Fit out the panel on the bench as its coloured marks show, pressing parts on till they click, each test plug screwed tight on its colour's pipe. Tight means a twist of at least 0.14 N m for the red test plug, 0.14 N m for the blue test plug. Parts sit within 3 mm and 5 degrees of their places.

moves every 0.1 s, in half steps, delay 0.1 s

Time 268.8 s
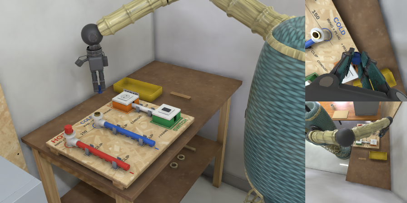C530 R438644542500600499476500597021e547541566

R502500437499462498500e488508494
R503502439499462498500e489504491
R502500437498460501500e488502489
R501498436498462501500e488502489
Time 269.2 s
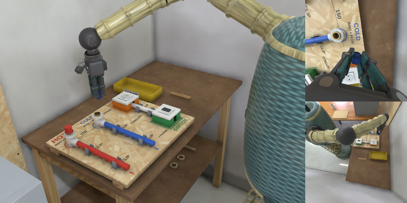C530 R439644528500600499450501586021e545542563

R504500436500462500500e486502488
R505504441500462500500e484504487
R502506444500466500500e484506487
R502512457500474500500
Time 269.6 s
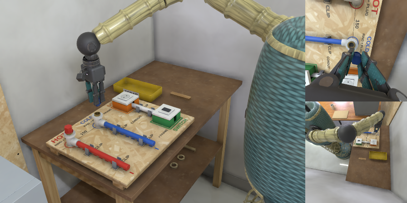C530 R440644514500600499427500568021e542542561

R502518472497484500500
R501512487497492500500
hold
hold
